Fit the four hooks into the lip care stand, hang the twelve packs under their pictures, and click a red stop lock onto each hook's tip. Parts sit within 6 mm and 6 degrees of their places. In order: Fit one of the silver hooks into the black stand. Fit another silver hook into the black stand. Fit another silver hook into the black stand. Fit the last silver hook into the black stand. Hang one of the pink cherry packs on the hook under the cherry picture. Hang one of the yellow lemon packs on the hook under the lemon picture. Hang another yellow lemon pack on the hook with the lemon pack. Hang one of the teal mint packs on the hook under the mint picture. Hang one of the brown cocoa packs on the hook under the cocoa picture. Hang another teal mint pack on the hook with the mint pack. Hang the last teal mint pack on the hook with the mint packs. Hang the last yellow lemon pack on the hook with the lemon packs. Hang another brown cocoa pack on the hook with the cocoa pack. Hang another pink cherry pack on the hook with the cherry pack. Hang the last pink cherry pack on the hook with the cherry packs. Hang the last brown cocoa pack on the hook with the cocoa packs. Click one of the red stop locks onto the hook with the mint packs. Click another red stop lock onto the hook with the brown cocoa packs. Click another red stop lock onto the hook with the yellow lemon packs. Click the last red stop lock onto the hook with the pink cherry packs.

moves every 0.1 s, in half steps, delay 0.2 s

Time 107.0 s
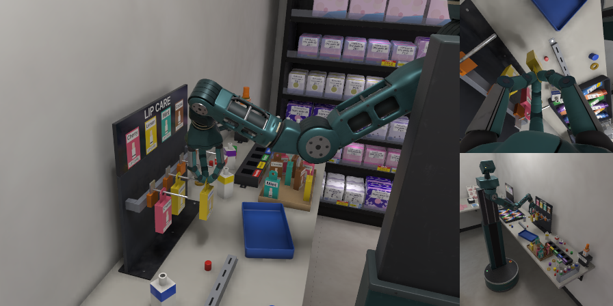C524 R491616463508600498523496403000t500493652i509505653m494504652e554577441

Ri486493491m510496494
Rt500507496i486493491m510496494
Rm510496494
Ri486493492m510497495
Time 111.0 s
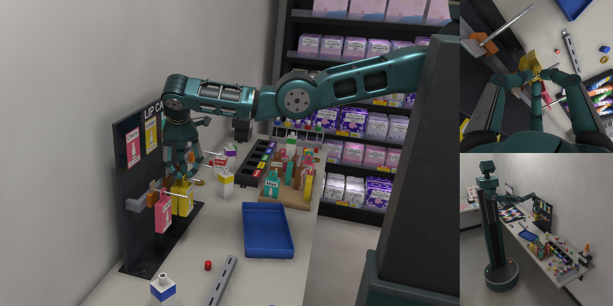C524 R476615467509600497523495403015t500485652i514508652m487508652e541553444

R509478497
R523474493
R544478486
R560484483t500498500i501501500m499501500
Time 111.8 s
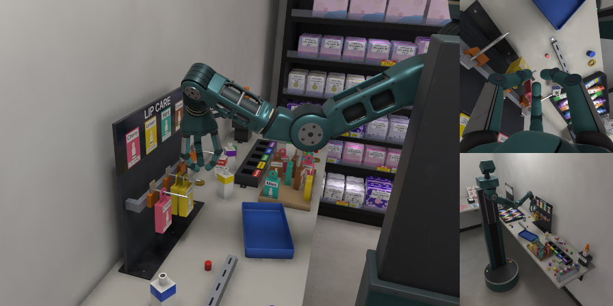C524 R493607466508600497521495402021t500481652i516509652m484509652e553575443

R583508576500518500500
R577512583502520501500
R574514586502520501500
R569516588502522501500
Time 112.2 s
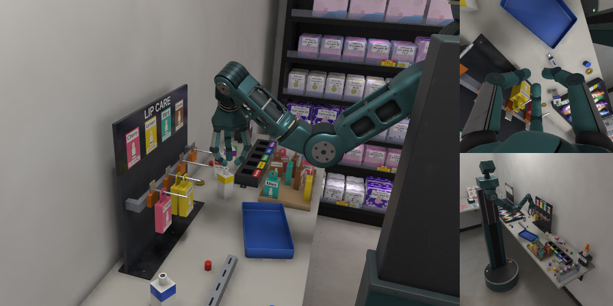C524 R511609481507600497509496401023t500480652i517510652m483510652e563585450

R564518591502524501500
R559522592503524503500
R557524593503522503500
R554526594504522501500
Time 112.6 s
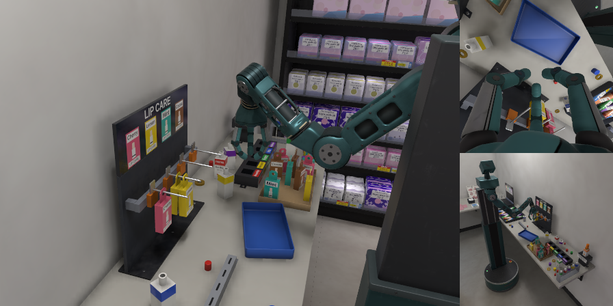C524 R525613500504600497492497400024t500480652i517510652m483510652e572589459

R554530594504522501500
R553534592503522503500
R550536589503518503500
R547540586503516503500
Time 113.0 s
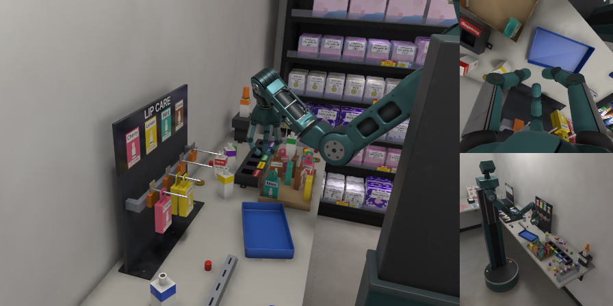C524 R537619520502600498476498403024t500480652i517510652m483510652e578590468

R542544574504514501500
R534546559504512501500
R520548536
R508552515502502501500
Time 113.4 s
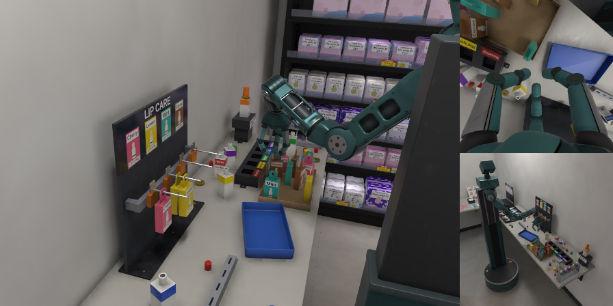C524 R545627535501600499467499406024t500480652i517510652m483510652e582589473

R502544501
R501530498
R500516500
R500506500
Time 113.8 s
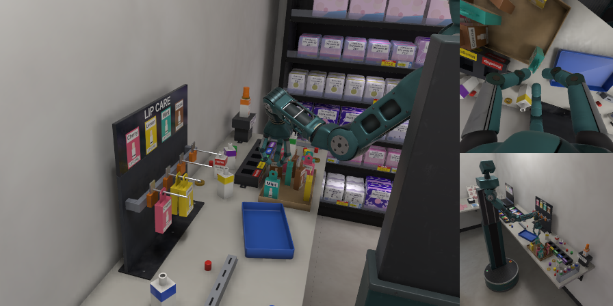C524 R547638538501600500465500406024t500480652i517510652m483510652e585590474

hold
hold
hold
R499514497
R497528497501502503500
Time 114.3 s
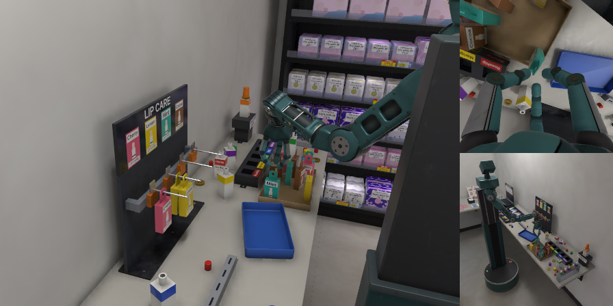C524 R547638538500600500465500406024t500480652i517510652m483510652e585591473

R497532497
R498528499
R500520500
R500510500
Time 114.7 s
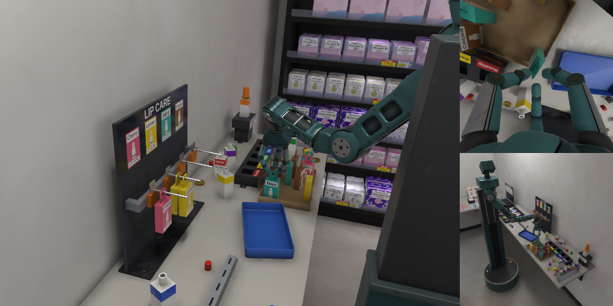C524 R546644537499600500464500407024t500480652i517510652m483510652e585591473

R501504498
hold
R500500500
Rt500502500i498499500m502499500
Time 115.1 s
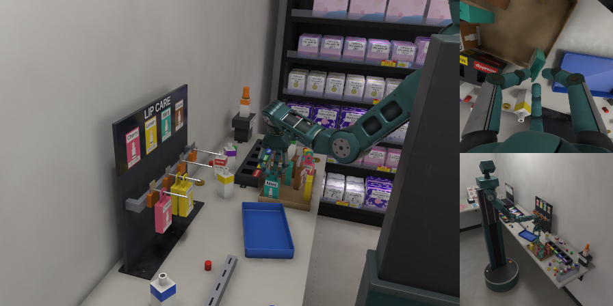C524 R546646537499600500464500407024t500480652i517510652m483510652e585591472

Rt500504500i496498500m504498500
Rt500504500i496498500
Rt500504500i496497500m504498500
Rt500504500i496497500m504498500
Rt500504500i495497500m504498500
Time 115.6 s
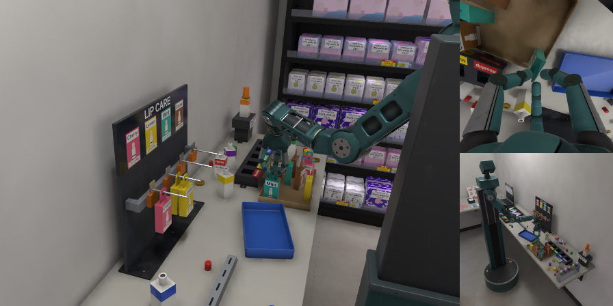C524 R546646537499600500464500407015t500484652i513508653m487508652e585591472

Rt500504500i495497500m504498500
Rt500504500i495497500m504498500
Ri495497499m504498500
Rt500501499i497499498m502499499
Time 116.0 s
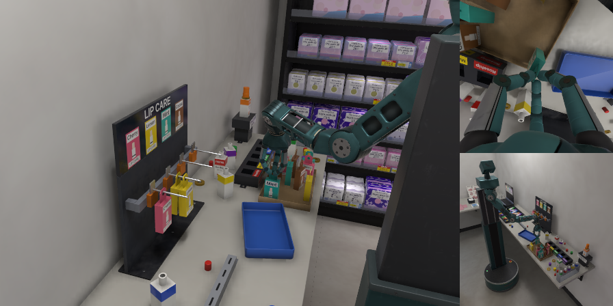C524 R546646537499600500464500407005t500489653i508505653m491505653e585591472

Rt500505497i494497496m505497496
Rt500508495i491495494m509495494
Rt500509495i490494494m509494494
Rm508495495
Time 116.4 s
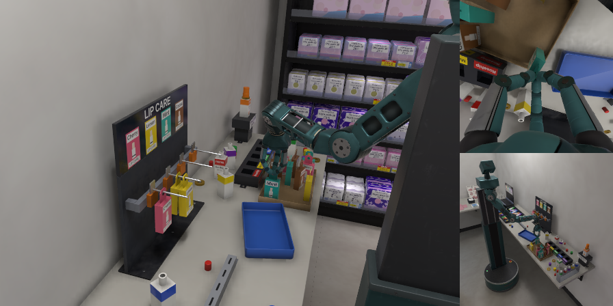C524 R546646537499600500464500407001t500489652i506504652m493504651e585591472

hold
hold
R500492500m508495495
R500482500
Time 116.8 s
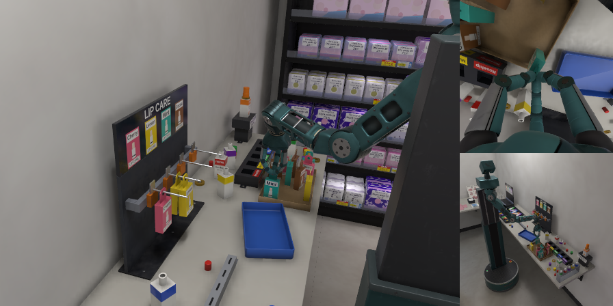C524 R546646537499600500464500407000t500490652i506503652m493504651e585591472

R500468500
R500456500
R500440500i492494495m507494496
R500426500i492494495m507494496
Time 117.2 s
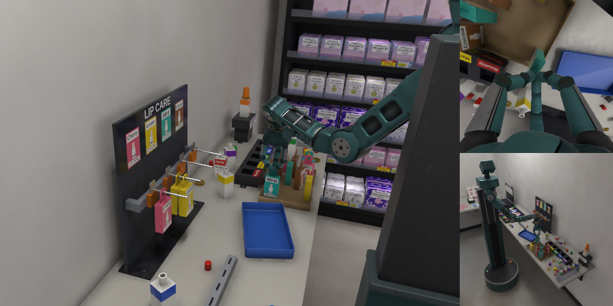C524 R546641537499600501464500407000t500490652i506503652m493504651e585591473

R500414500t500509496i492494495m507494496
R499412496i492494495m507494495
R491418481498494499500i492494495m507494495
R480428462498486499500i492493495m507494495
